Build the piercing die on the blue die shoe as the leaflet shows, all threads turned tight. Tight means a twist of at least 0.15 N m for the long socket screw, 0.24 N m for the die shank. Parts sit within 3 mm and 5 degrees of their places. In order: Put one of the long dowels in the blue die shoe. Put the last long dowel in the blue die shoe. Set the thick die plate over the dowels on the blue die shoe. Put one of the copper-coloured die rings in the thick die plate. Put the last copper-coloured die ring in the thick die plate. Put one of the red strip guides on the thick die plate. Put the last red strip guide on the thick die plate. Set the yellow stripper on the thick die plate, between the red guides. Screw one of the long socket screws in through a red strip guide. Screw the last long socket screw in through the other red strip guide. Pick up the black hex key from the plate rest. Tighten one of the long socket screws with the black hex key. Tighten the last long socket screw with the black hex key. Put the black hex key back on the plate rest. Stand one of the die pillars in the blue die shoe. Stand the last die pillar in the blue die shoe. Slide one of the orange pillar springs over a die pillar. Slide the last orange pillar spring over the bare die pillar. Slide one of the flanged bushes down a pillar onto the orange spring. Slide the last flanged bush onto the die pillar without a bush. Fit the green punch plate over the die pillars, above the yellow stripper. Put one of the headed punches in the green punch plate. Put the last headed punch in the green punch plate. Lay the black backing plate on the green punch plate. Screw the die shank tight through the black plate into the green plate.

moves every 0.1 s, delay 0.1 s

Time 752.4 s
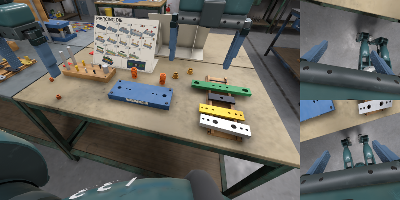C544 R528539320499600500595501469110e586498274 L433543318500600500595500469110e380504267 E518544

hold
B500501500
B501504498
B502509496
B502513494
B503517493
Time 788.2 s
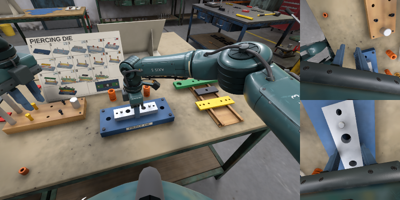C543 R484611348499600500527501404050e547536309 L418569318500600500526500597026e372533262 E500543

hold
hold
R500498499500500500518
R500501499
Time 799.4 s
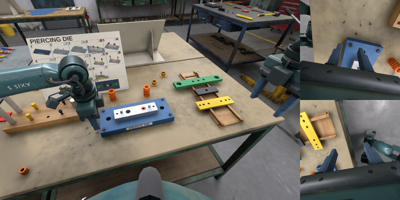C543 R583570318500600500527500404068e629524259 L446601321501600501472499596040e382543281 E500543

L440511462
L439511462
L440510462
L441510462
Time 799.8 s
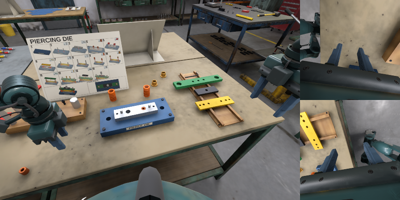C543 R583569318500600500527500404068e629524259 L421605305501600501472499596040e368542252 E500543

L445510464
L450510468499501501500
L462509476
L475507484e501498473
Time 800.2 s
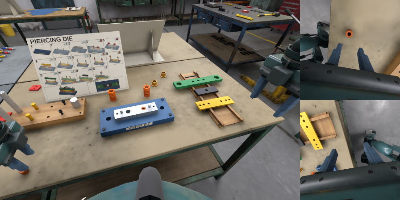C543 R583569318500600500527500404068e629524259 L401609292500600501473499596040e366539227 E500543

L488504492e500501487
hold
hold
hold
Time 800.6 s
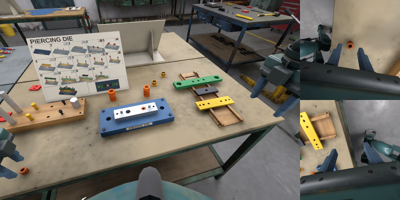C543 R583570318500600500527500404068e629523259 L398610290500600501473499596040e366539223 E500543

L500507501
L501514502500500499500
L501517501
L501514500
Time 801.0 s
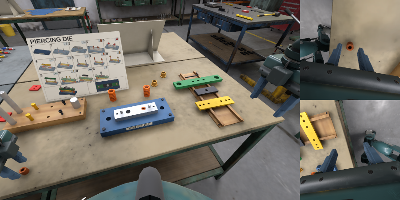C543 R583570318500600500527500404068e629523259 L398615290501600500472500596040e366539225 E500543

L500508500
hold
hold
hold
L500500500500500500460
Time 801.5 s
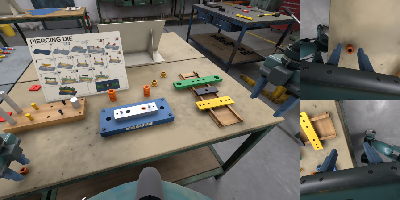C543 R583570318500600500527500404068e629523259 L398617290501600501472500596040e366539226 E500543

hold
hold
hold
hold
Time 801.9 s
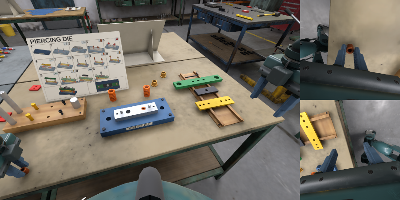C543 R583570318500600500527500404068e629523259 L398617290501600501472500596019e366539226 E500543

hold
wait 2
L502489502
L507478505
L522474515
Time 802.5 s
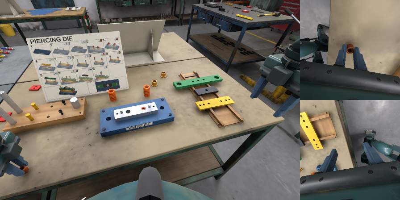C543 R583570318500600500527500404068e629523259 L399613291501600501472500596019e366539226 E500543

L538476527
L549481536
L555485540
L557488540e517501574
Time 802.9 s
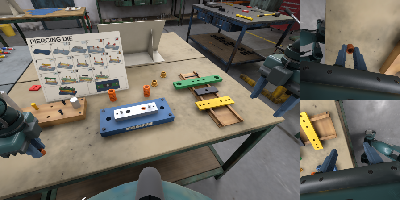C543 R583570318500600500527500404068e629523259 L418604304501600500473500596019e367542249 E500543

L558489540
L557489541
L557490540
L558489541
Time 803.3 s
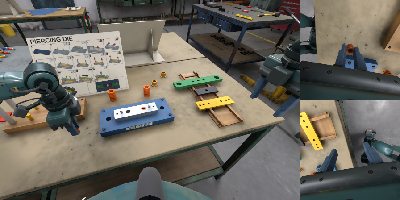C543 R583570318500600500527500404068e629523259 L445599324501600499472501596019e381542278 E500543

L558490540
L558490540
L555492539e553494540
L548498535
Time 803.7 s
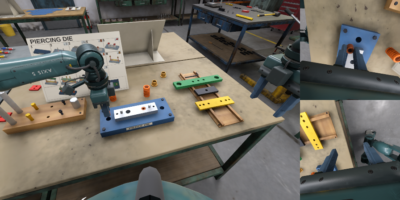C543 R583570318500600500527500404068e629523259 L466595338501600499472501596019e402540299 E500543

L539505528
L523514517
L509519507
L501514502
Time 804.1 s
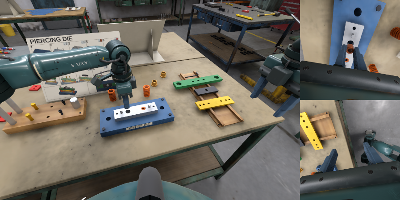C543 R583569318500600500527500404068e629523259 L477601346501600500472501596019e414542305 E500543

hold
L500501500500499500500
hold
L499500500500500500500
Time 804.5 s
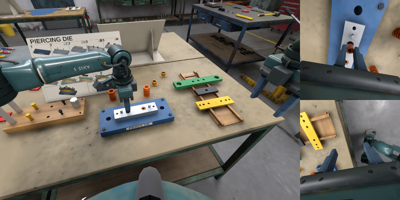C543 R583569318500600500527500404068e629523259 L477601346501600500472501596019e414543305 E500543

L499501500
L499504500
L499508500500499500500
L499510500
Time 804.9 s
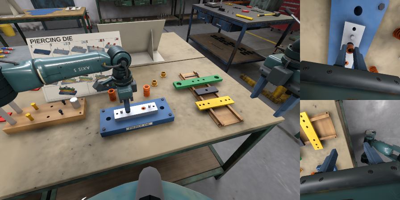C543 R583569318500600500527500404068e629523259 L477603346501600500472501596019e414544305 E500543

L499510500
L500509500
L500509500
L500506500
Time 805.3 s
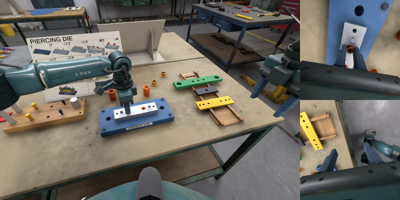C543 R583569318500600500527500404068e629523259 L477607346502600500471501596019e414546305 E500543

hold
hold
L499501500500500500518
hold
hold
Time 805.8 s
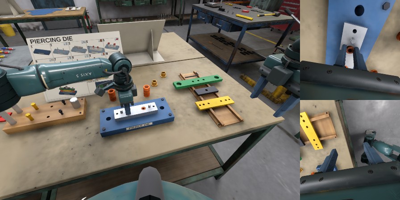C543 R583569318500600500527500404068e629523259 L477607346501600500471500596026e414546305 E500543

L500501500
hold
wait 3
L500492500499500500533
L500482500
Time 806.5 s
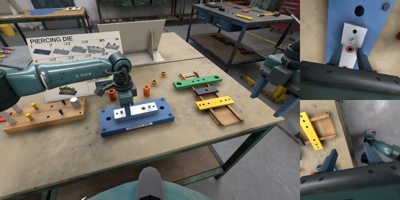C543 R583569318500600500527500404068e629523259 L476606346501600500471501596038e414545305 E500543

L501477501
L500481500
L500489500
hold
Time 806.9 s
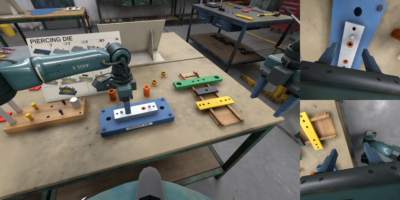C543 R583569318500600500527500404068e629523259 L477599346501600499471501596070e414542305 E500543

hold
hold
B499501498
B497504493
B494509484
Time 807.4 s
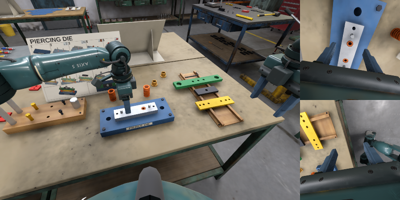C543 R583569318500600500527500404068e629523258 L477599346501600499471501596070e414542305 E500543

B490514475
B487519467
B484524460
B482528453
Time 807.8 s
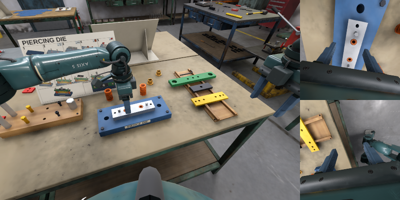C543 R583570318500600500527500404068e628523256 L477599346501600499471501596070e414542305 E500543

B480531448
B479534442
B477537438
B476539435
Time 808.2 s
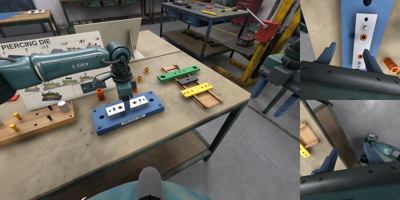C543 R583570318500600500527500404068e628523255 L477599346501600499471501596070e414542305 E500543

B475539434
B475540433
B475540432
B476539434
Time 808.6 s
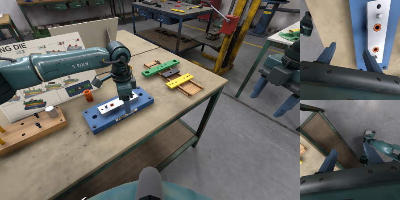C543 R583570318499600500527500404068e628524254 L477599346501600499471501596070e414542305 E500543

B477537437
B478536440
B480533445
B481530450
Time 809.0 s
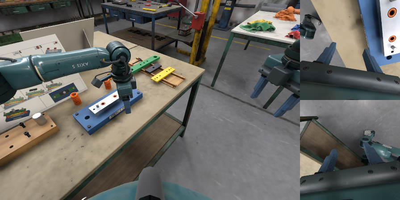C543 R583569318500600500527500404068e629524259 L477599346501600499471501596070e414542305 E500543

B483525457
B486521463
B489516471
B492511480
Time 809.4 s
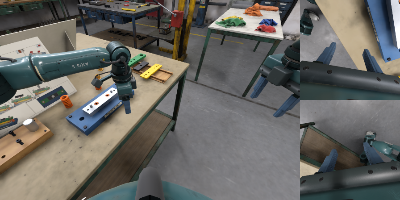C543 R583569318500600500527500404068e629524258 L477599346501600499471501596070e414542305 E500543

B496507488
hold
hold
hold
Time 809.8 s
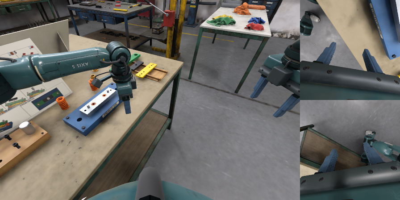C543 R583569318500600500527500404068e629523259 L477599346501600499471501596070e414542305 E500543

hold
hold
hold
L491498495501496501500
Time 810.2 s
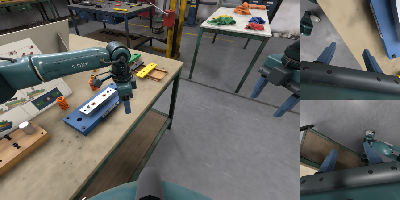C543 R583569318500600500527500404068e629523259 L477599346501600499471501596070e414542305 E500543

L479496490501492501500
L464494483502486502500
L454493478503481502500
L446491474504478503500
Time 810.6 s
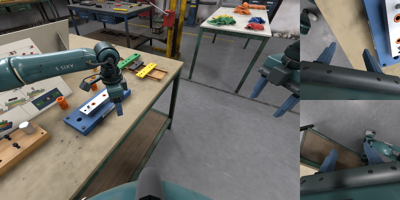C543 R583569318500600500527500404068e629523259 L463597340499600503454497589070e401540298 E500543

L443490473504477503500
L442490472505477503500
L442490472505477502500
L442490473505477502500
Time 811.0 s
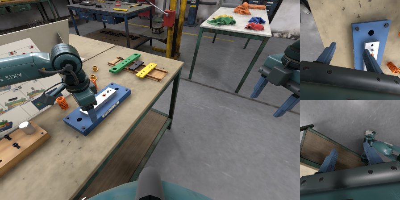C543 R583569318500600500527500404068e629523259 L439592328493599509428489568070e382539280 E500543

L442490473505477501500
L442490472505477501500
L442490472506477501500
L442490472506477501500
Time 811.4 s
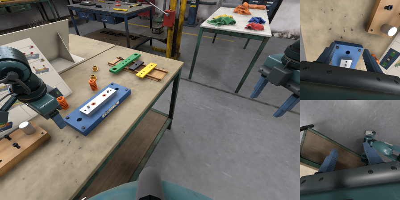C543 R583569318500600500527500404068e629523259 L415588316489598514409484539070e369539256 E500543

L442490472506477501500
L442490472507477500500
L442490472507477500500
Re500500500 L442490472507477500500e504507441
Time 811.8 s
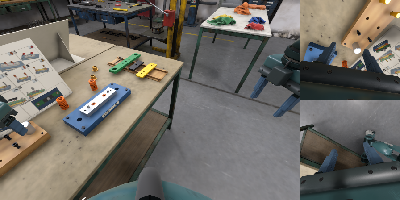C543 R583569318500600500527500404068e629523259 L388583303483596520402482501070e366539228 E500543

L442490472507477499500e508510446
L442491473508478499500e511509450
L442490473508478499500e513508456
L442490472509478499500e514509464
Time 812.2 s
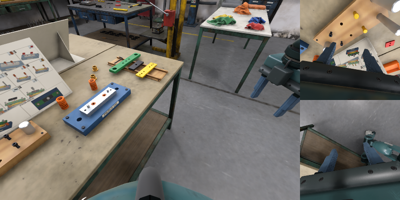C543 R583570318500600500527500404068e629524259 L363580291478594525406487467070e370544207 E500543

L443491473509478498500e513508470
L442492473509479498500e512508475
L441494476509479498500e509507483
L443503484508482498500e504504493
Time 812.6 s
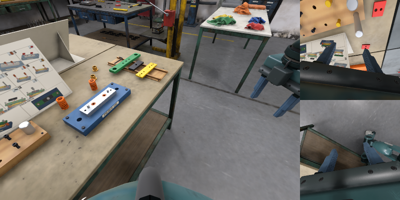C543 R583569318500600500527500404068e629523259 L342577282473592529419495442070e375547196 E500543

L447513495506486498500e498502504
L453522506504491499500e494501512
L459529514503495500500e491501519
L464533520e489500525
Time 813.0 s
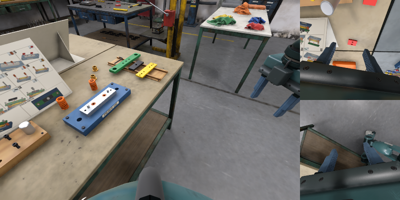C543 R583569318500600500527500404068e629523259 L321585282472591532428502430070e373547201 E500543

L468535523
L470535524
L471536525
L471536525
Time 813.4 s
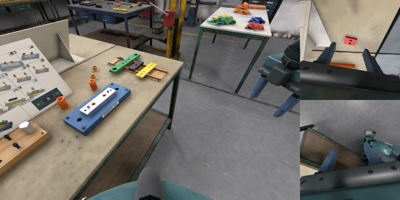C543 R583569318500600500527500404068e629523259 L308600291471590532429502430070e368546214 E500543

L472535524
L477527519
L484518514
L492509508
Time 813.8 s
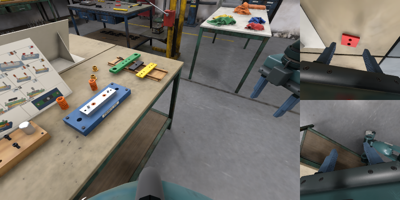C543 R583569318500600500527500404068e629523259 L298612299471590532429502430070e366543231 E500543

hold
hold
hold
hold
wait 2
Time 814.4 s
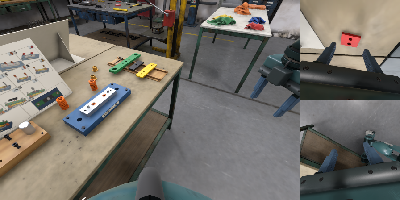C543 R583569318500600500527500404068e629523259 L297612300471590532429502430070e366542232 E500543

hold
L501508501
L502516502499500501500
L502518502
L501515501
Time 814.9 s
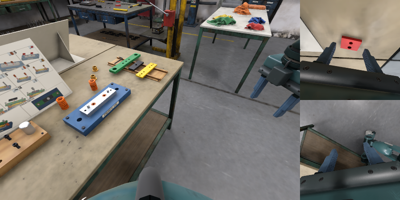C543 R583569318500600500527500404068e629523259 L298617300470590531429500430070e366542235 E500543

L500509500
hold
hold
L500501500500499500460
L500501500500499500460
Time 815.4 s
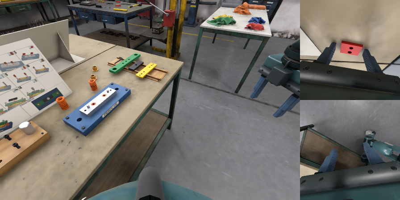C543 R583570318500600500527500404068e629523259 L298619301470590531429501430070e366542236 E500543

L500501500500500500460
L499501499500500500460
L499501499500500500460
L499501499500500500490
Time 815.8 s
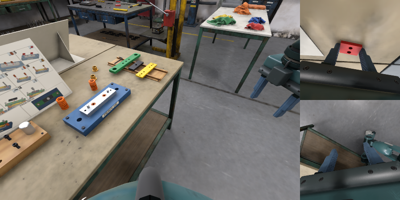C543 R583570318500600500527500404068e629523259 L298619301470590531429501430050e366542236 E500543

L499501500500500500490
L499501500500500500490
L500501500
hold
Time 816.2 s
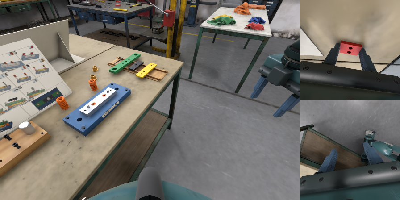C543 R583570318500600500527500404068e629523259 L298619301470590531429501430050e366542236 E500543

hold
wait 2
L501490500
L504479498
L515466490500500499500
